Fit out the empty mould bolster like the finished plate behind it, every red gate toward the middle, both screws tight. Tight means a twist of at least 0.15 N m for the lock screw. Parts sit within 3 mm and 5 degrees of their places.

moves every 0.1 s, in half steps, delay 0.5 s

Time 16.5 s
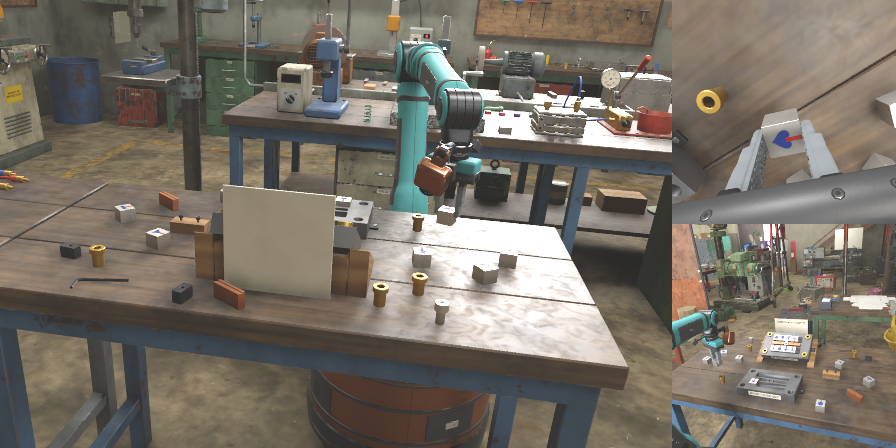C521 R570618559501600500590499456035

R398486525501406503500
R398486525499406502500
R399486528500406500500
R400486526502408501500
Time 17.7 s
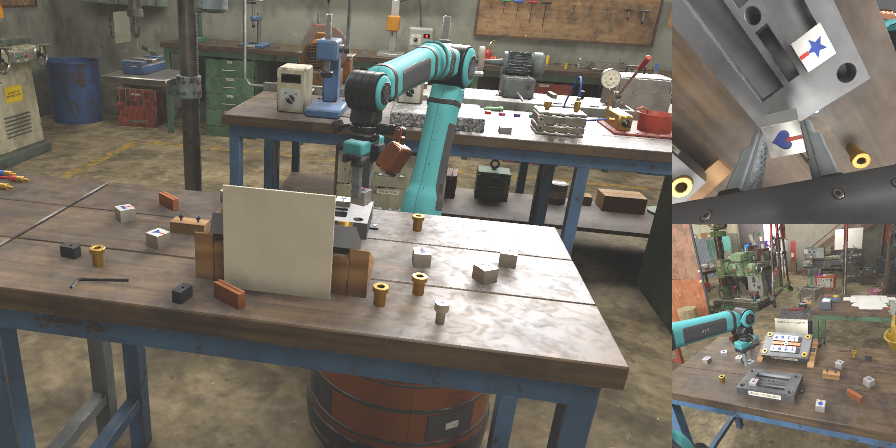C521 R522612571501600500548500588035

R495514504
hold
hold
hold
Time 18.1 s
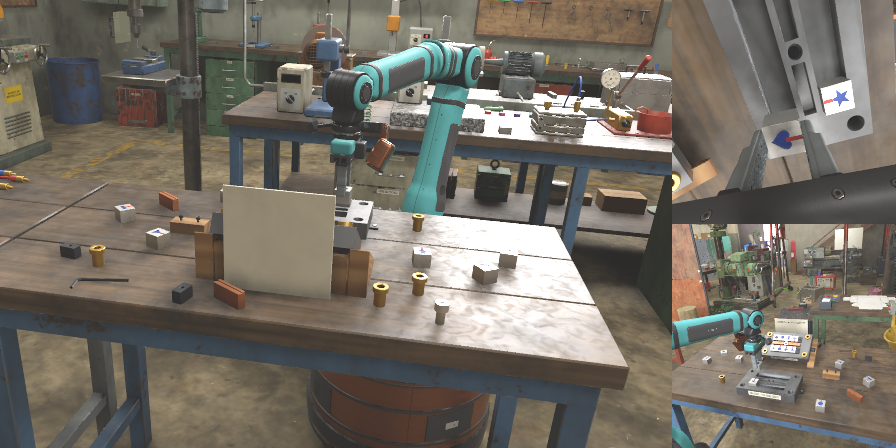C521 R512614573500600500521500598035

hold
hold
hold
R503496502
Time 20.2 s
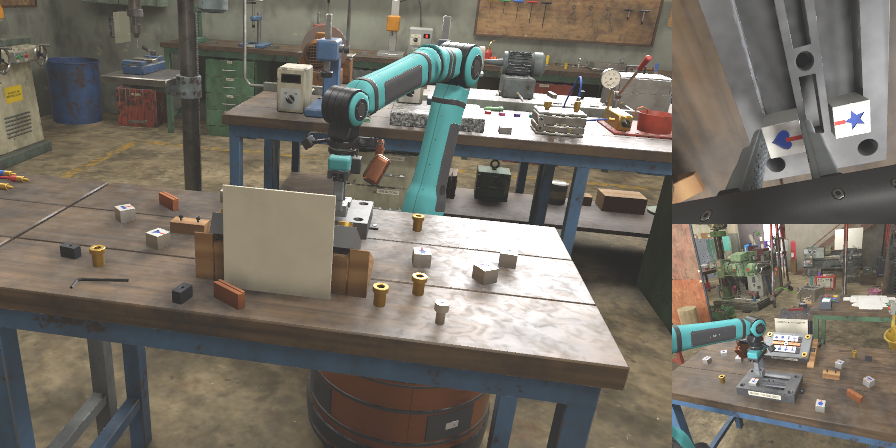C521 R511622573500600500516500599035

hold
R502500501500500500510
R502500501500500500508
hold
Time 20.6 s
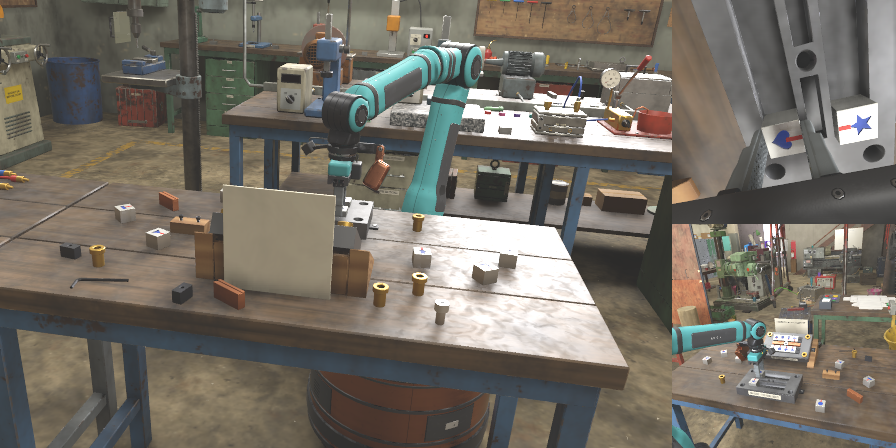C521 R511625573500600500517500599035

hold
R501484503
R499460504
R489440509
R474434516
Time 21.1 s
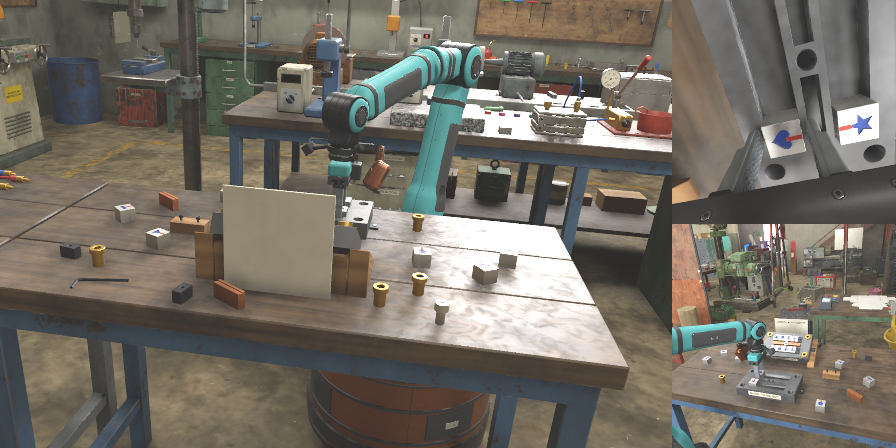C521 R512626573500600500517500599043

R454448529500500500509
R432468543
R409488556
R385498570502502501500
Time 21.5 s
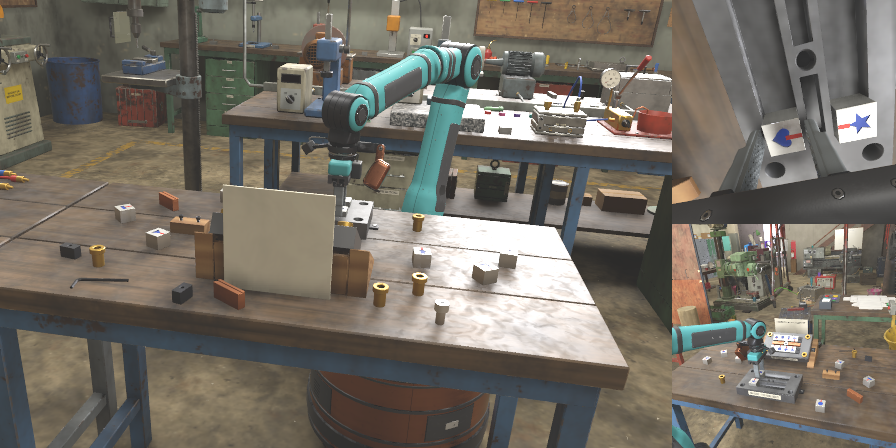C521 R512624573500600500517500599043

R370504578
R361506584
R358506588
R357506589
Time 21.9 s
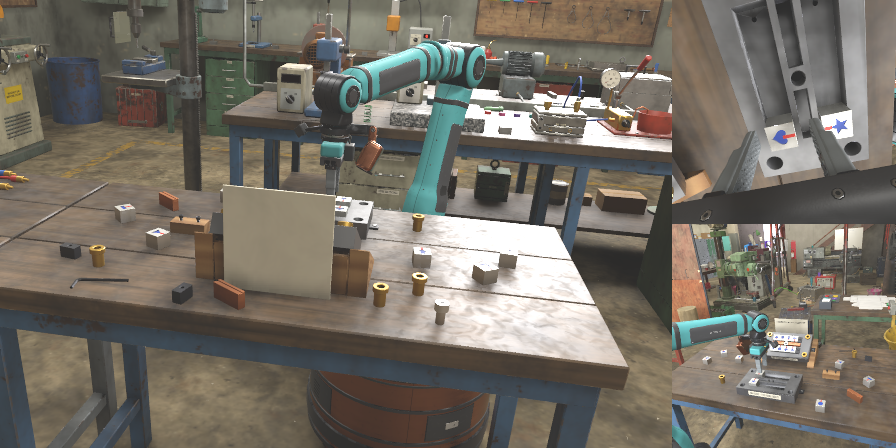C521 R505615577500600500517500599052

R357506589501502503500
R358506588
R367506582
R383504573
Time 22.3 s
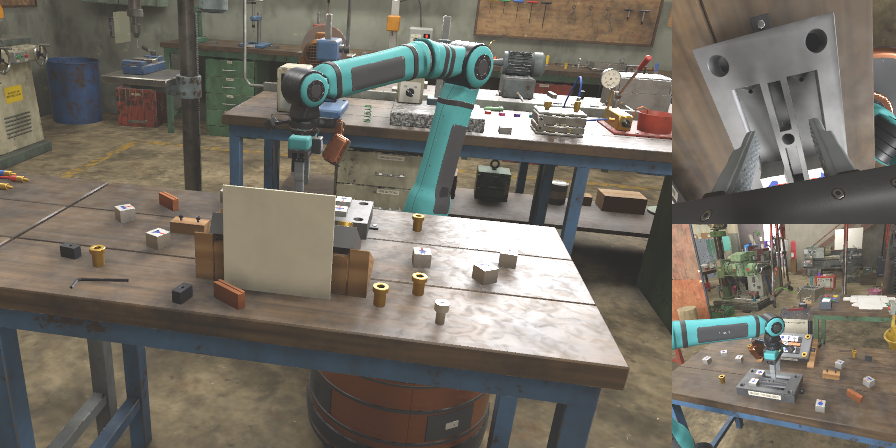C521 R486615588501600500517500599052

R404506560
R426512549
R448520535
R467530521
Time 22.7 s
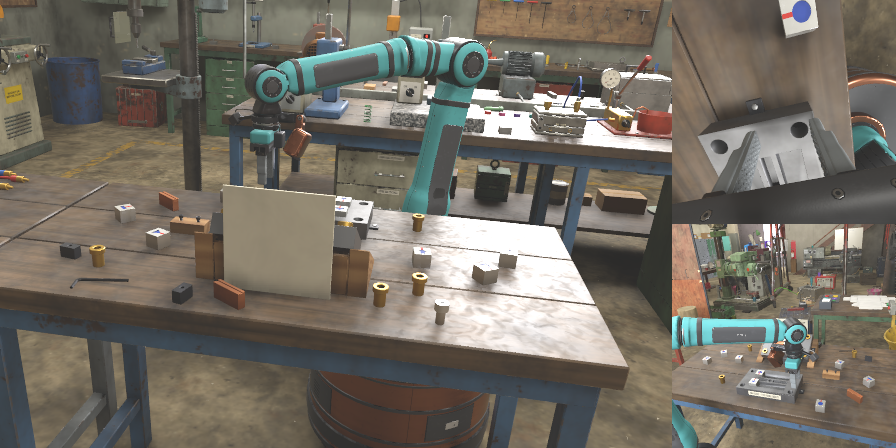C521 R463616602501600499518501598052

R482530512
R493520507
hold
R502502501
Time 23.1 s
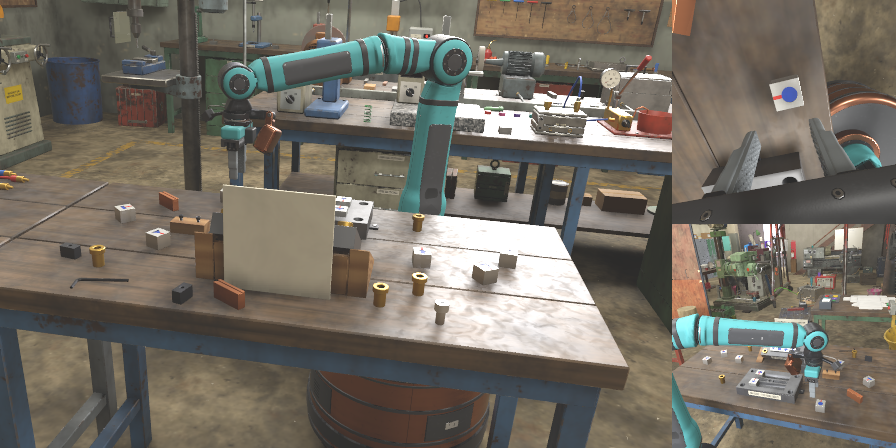C521 R446617612500600499518501598052

hold
hold
hold
hold
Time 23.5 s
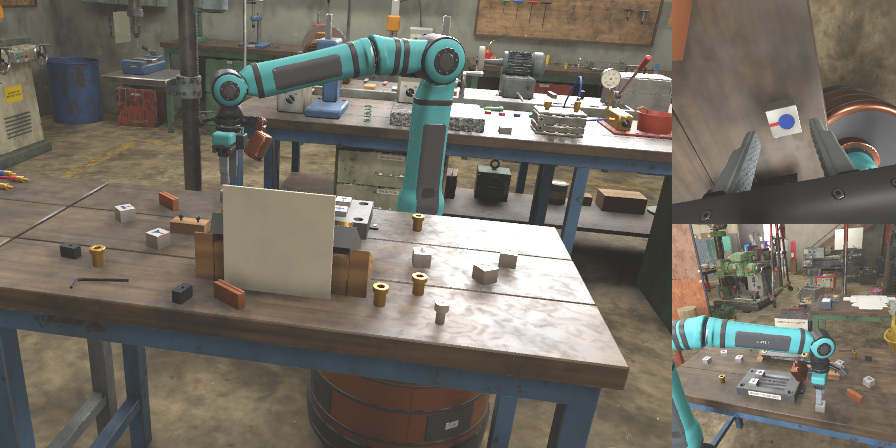C521 R441622615500600500518500598052

R502510501
R502524501500498500500
R502536501
R502538501
R502532501
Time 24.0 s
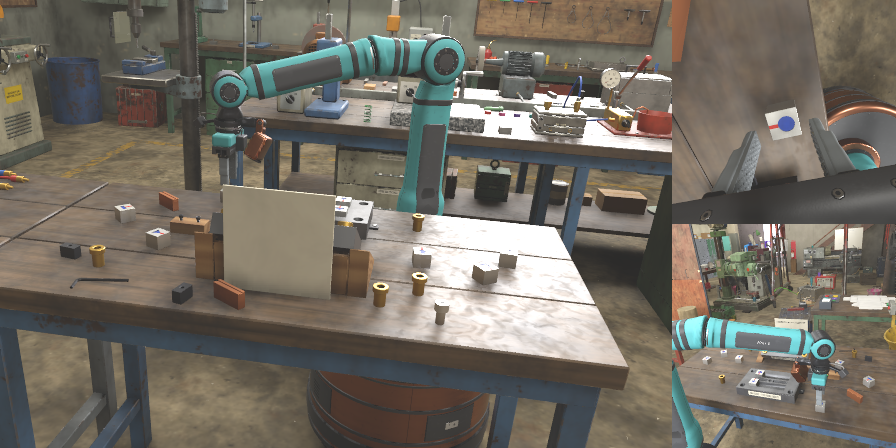C521 R441623615500600500518500598052

R502524501
R502512501
hold
hold
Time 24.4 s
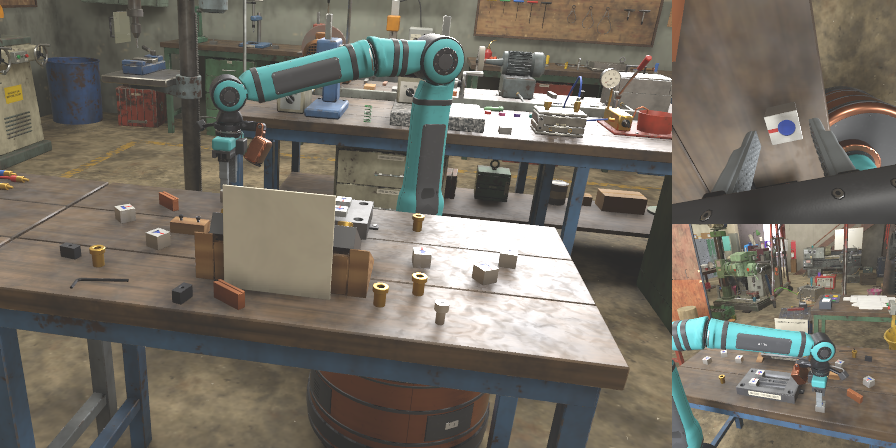C521 R441626615500600500517500598052

R503498502500500500460
R502498501500500500460
R502498501500500500460
R502498501500500500465
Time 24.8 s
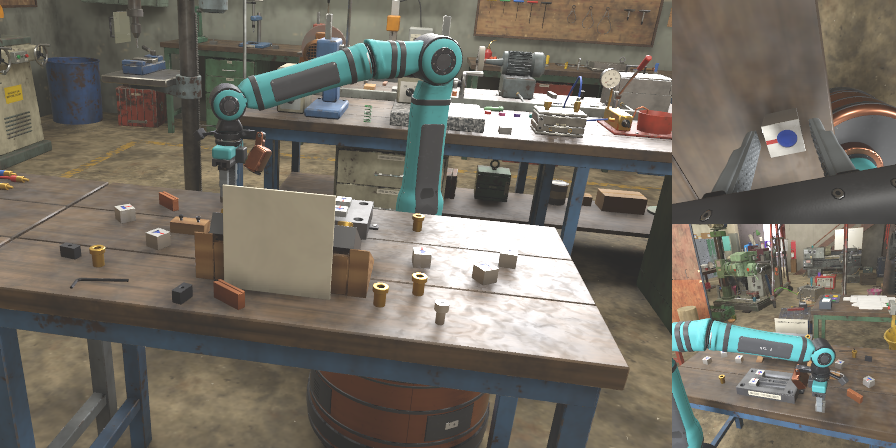C521 R441631615500600500517500599052

hold
hold
hold
hold
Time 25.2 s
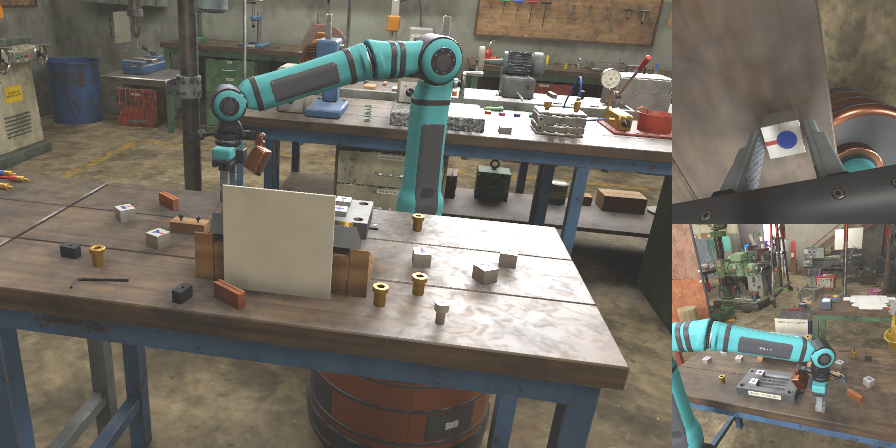C521 R441631615500600500517500599035

R506472499
R511444498
R534420489
R562414479
R595434467
R619452460
R635470454
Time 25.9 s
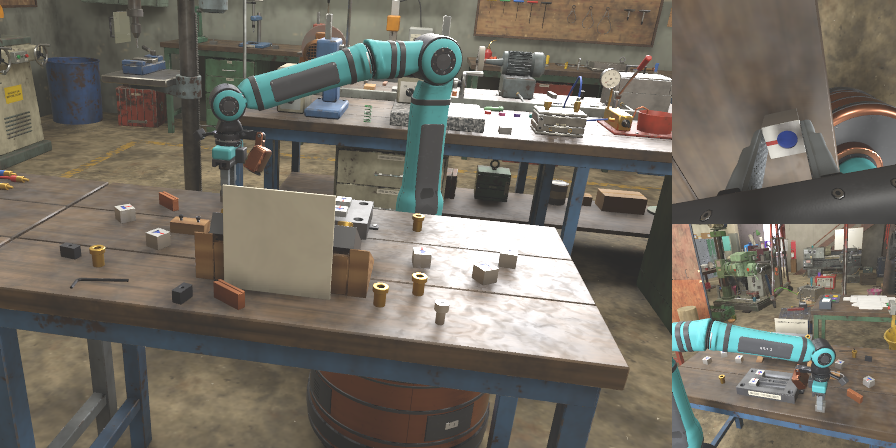C521 R441630615500600500517500599035

R645478451
R647480450
R648482448
R645484451
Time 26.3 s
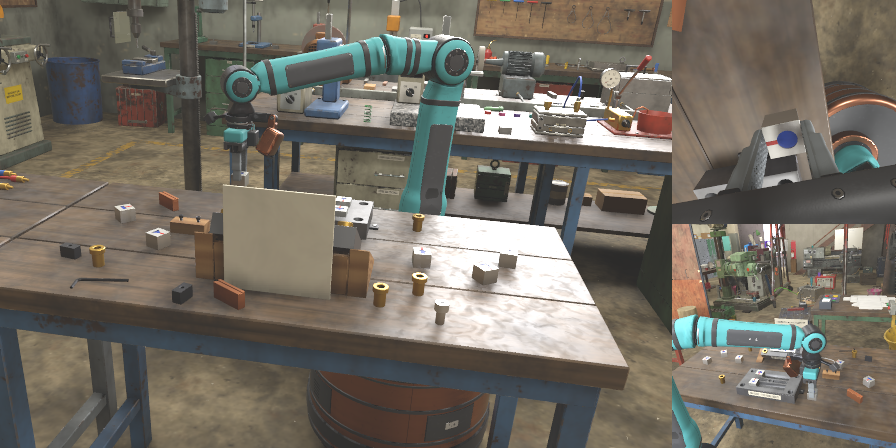C521 R451618611500600500517500599035

R635484454
R617486459
R598488465
R578496473
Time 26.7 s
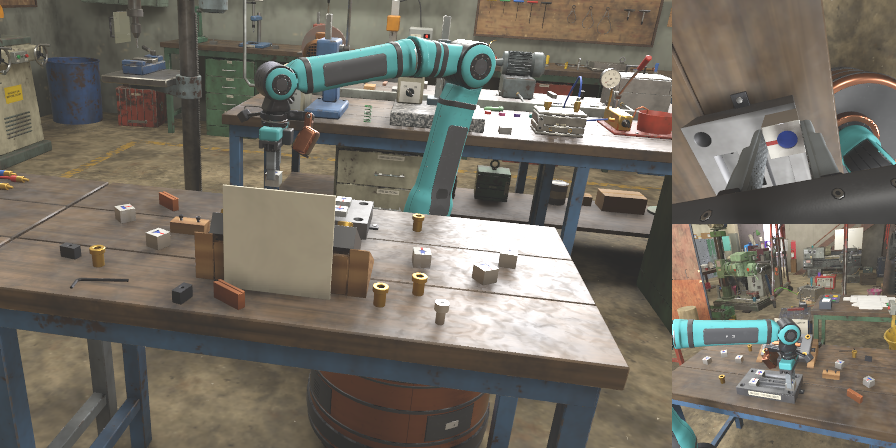C521 R473615603499600501517499598035

R561504481
R542518488
R526526494
R512524496
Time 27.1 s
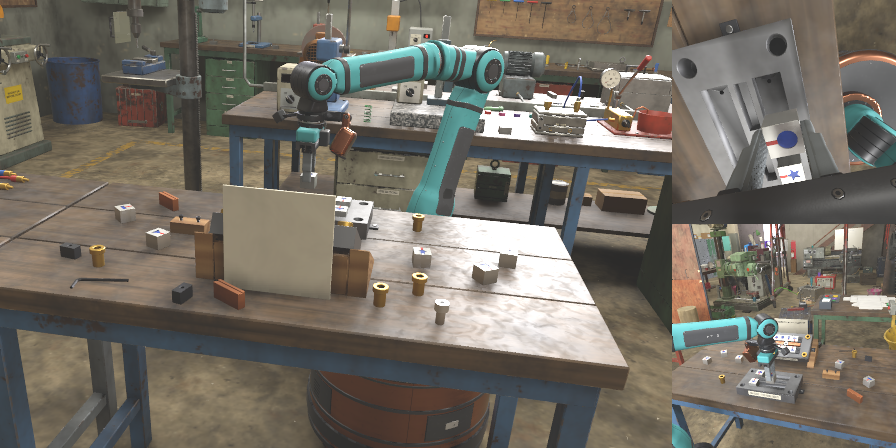C521 R495612595499600501517499598035

R506512499
hold
hold
hold
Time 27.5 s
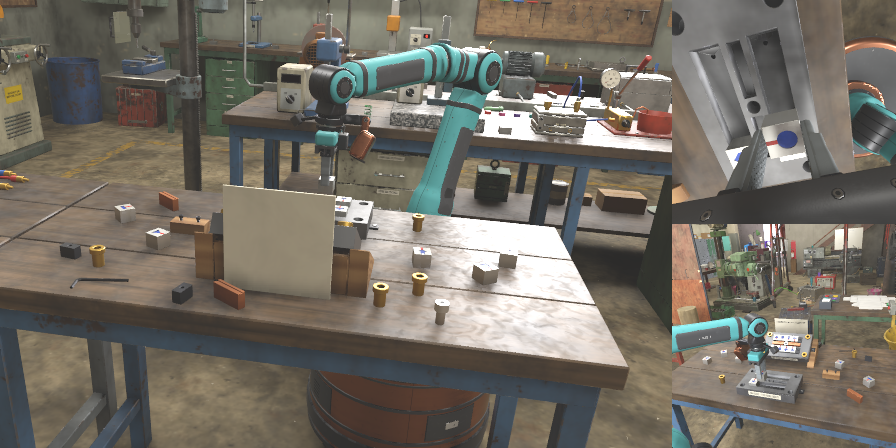C521 R504614592500600500517500598035

R502508501
R502520501
R502524501
R499520502
R499512502
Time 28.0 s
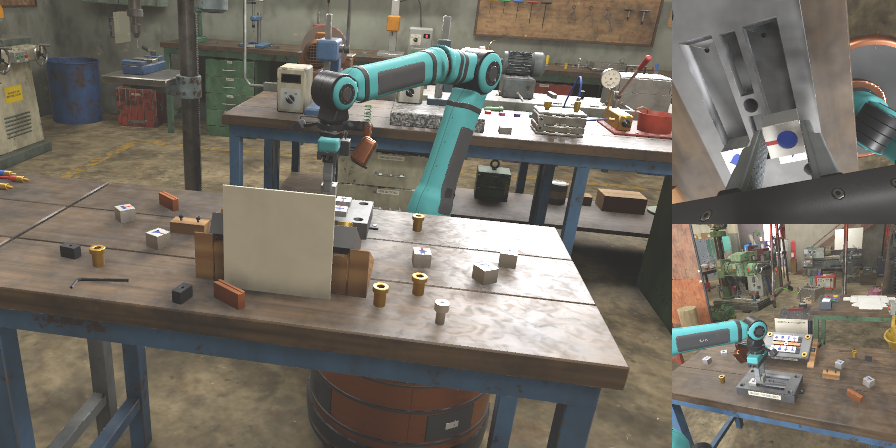C521 R505617592500600500517500599035

R501512503
R503512502
R504516501
R504516501
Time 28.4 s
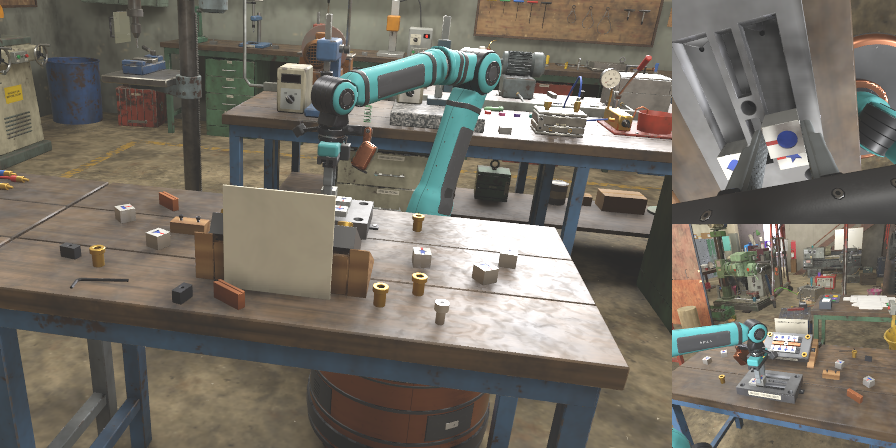C521 R505620592500600500517500599035

R502516501
R501510503
hold
hold
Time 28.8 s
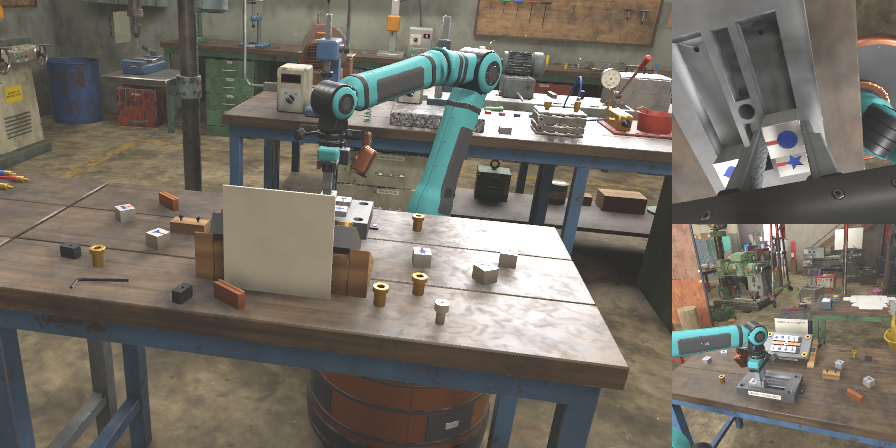C521 R505623592500600500517500599035

R502498501
hold
hold
R501500503500500500510
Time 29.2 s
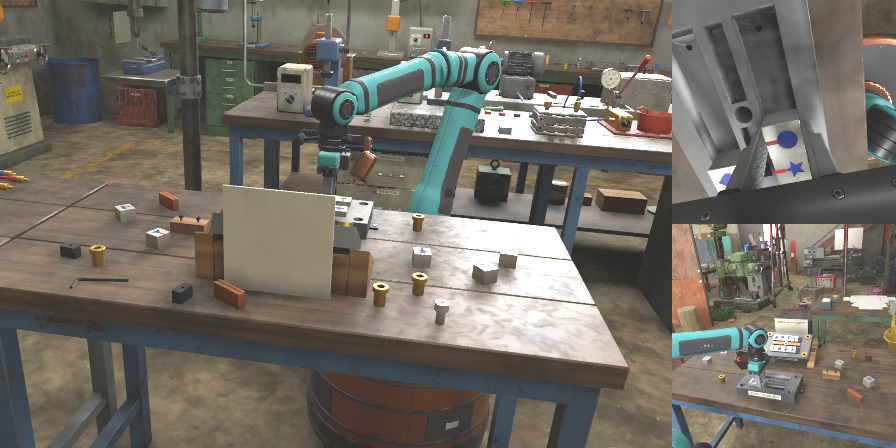C521 R506625592500600500517500599035

R501500503500500500508
hold
R500498500
R500484500
R503460499
R513440495
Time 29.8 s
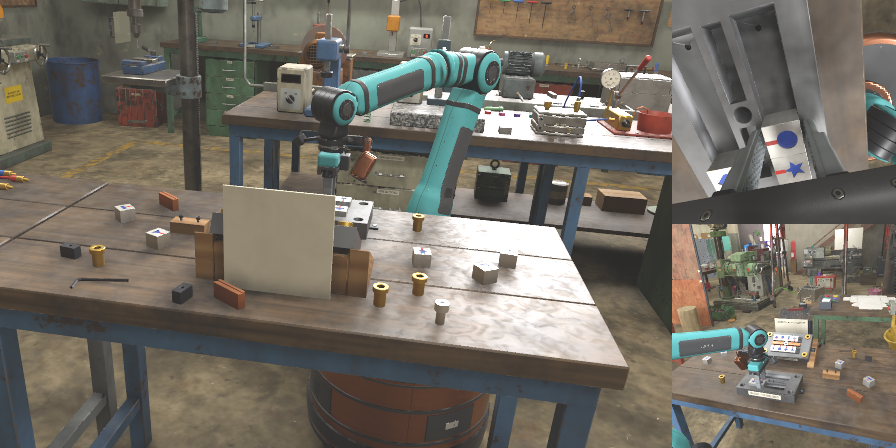C521 R506626592500600500517500599045

R529434486
R551448472498502499509
R572470457
R593488445498504499500
R609498436500504500500
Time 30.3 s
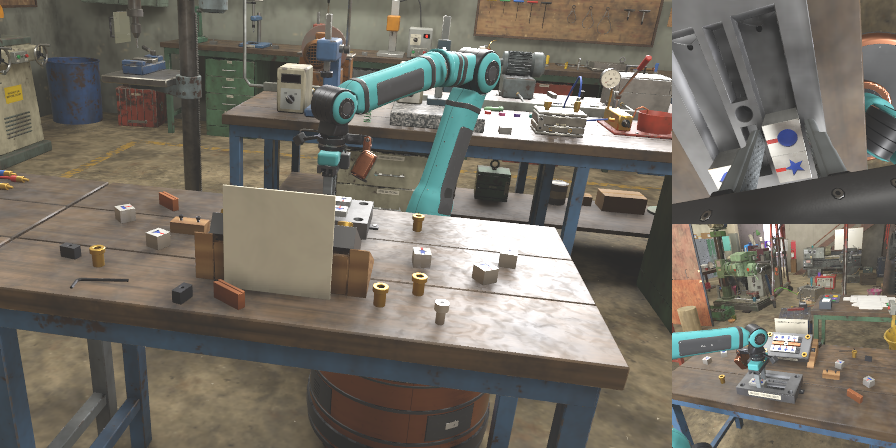C521 R506624591500600501517499599043

R616502432500506500500
R620502429498506499500
R621502428498506499500
R624502427
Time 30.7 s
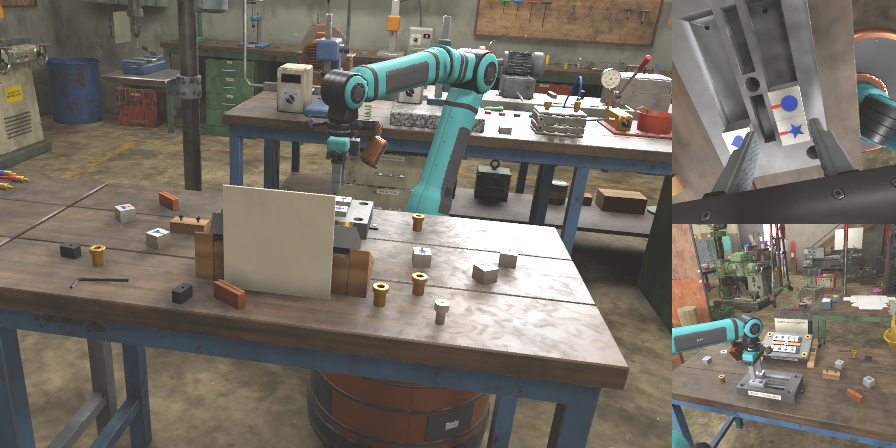C521 R512615588500600500518500598052

R626504424499506497500
R629504423
R634504419498506496500
R638504417497506498500
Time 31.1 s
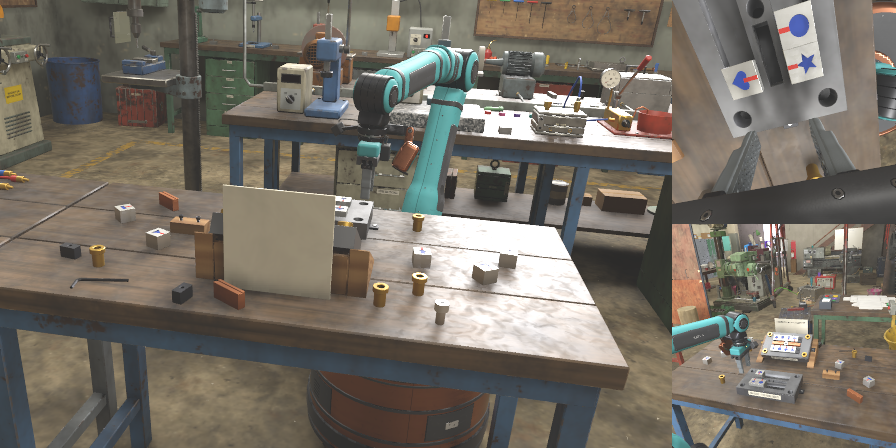C521 R530615577499600501521499598052

R642504415497506498500
R645504415499506497500
R646504413499506497500
R641504417499506497500
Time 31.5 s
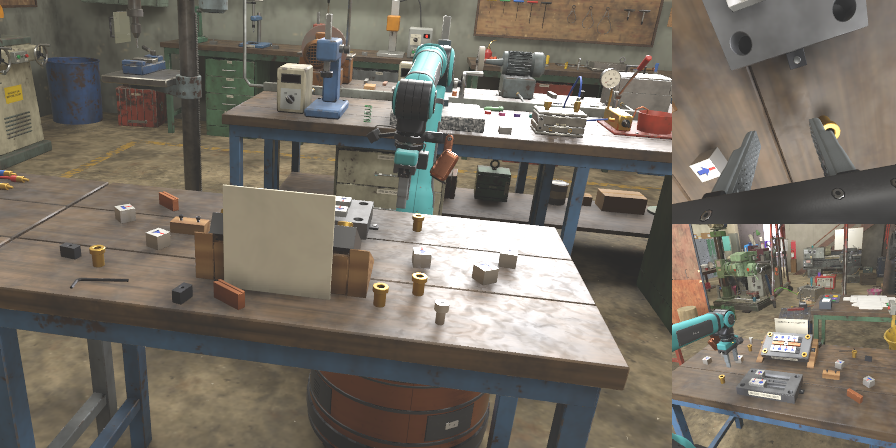C521 R550615565499600501524499597052

R627504427499506497500
R606506439499506497500
R584510451
R564518463
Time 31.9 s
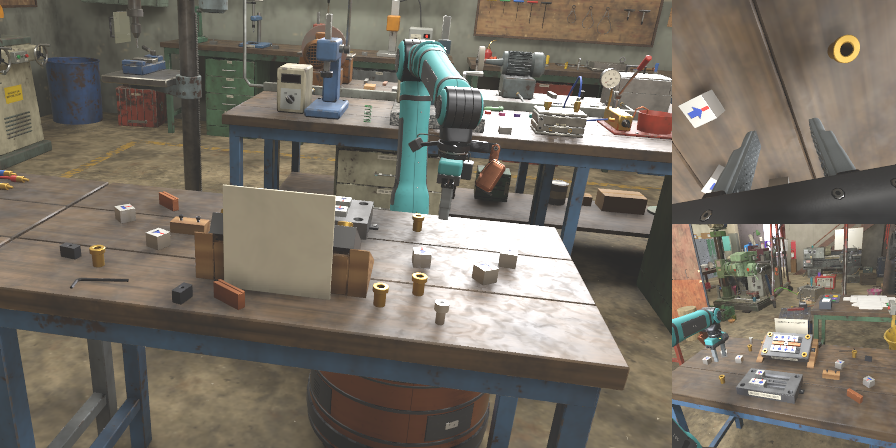C521 R569616553499600500527500596052

R542528478498502499500
R525532488
hold
R504512498
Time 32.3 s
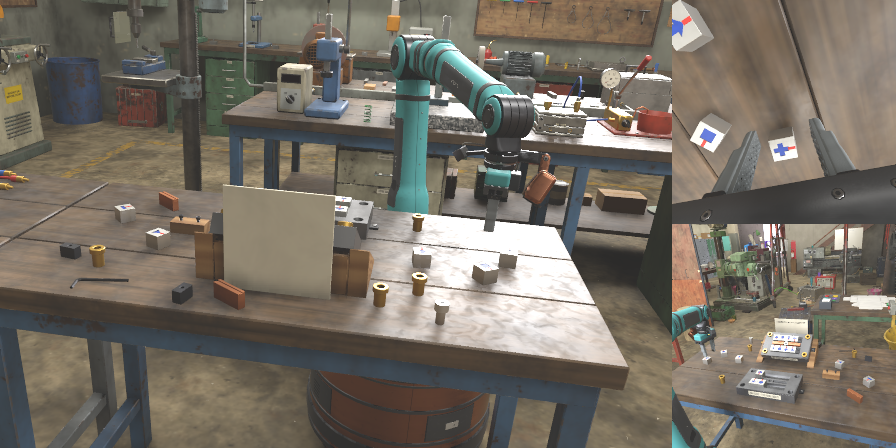C521 R592617539499600501530500595052

hold
hold
hold
hold
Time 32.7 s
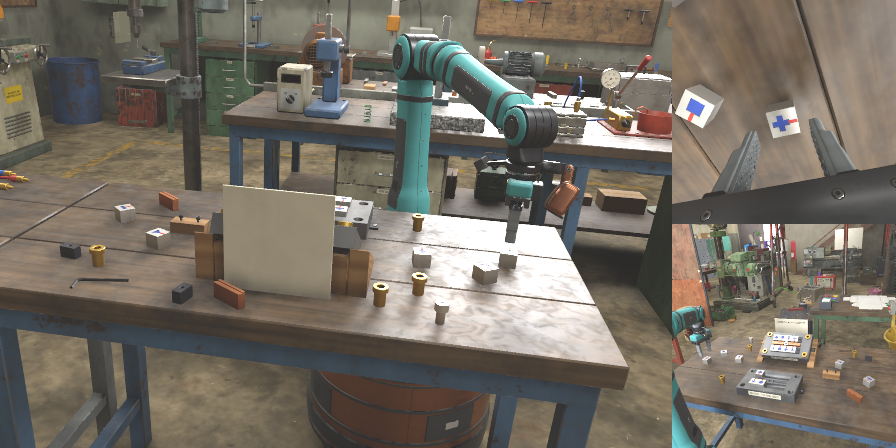C521 R601621534499600500532500595052

hold
hold
R498496503
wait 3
R499512502500498500500
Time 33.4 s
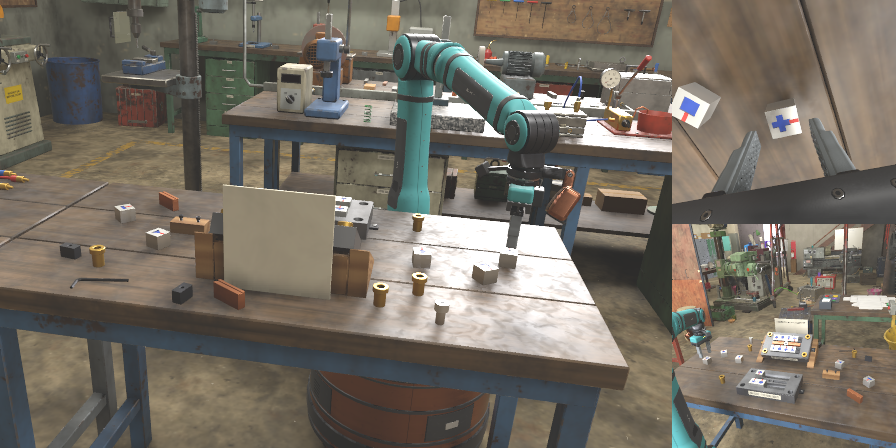C521 R601623533500600500532500595052

R499526502
R499538502
R499540502500498500500
R498532503
R498524503
hold
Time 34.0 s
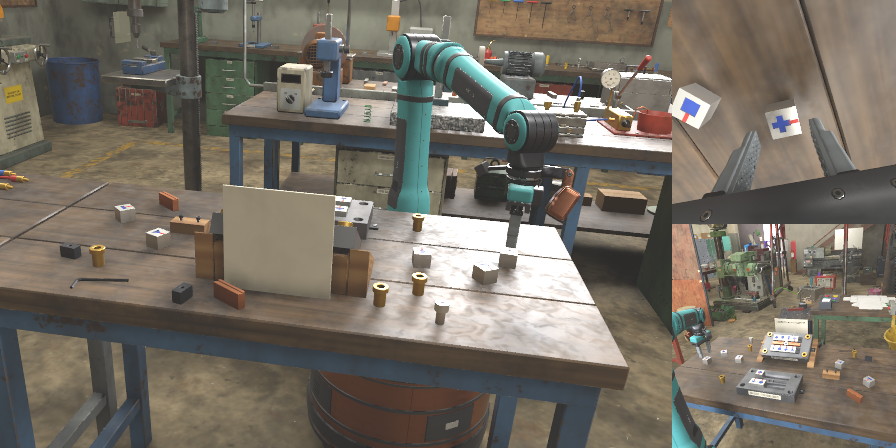C521 R601623533500600500532500595052

hold
hold
R501498503498500499460
R502498501498500499460
